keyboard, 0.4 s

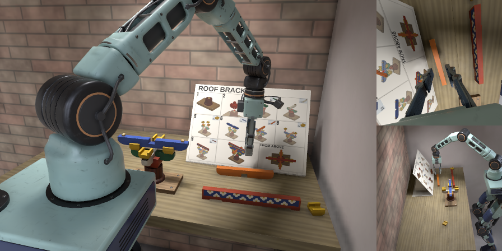R 213 405 884, -2 100 -1, -17 -1 -98, 39. Base. Camera 524, 0 35 94, 100 0 0

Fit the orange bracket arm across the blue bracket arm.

> d15 f43 s2
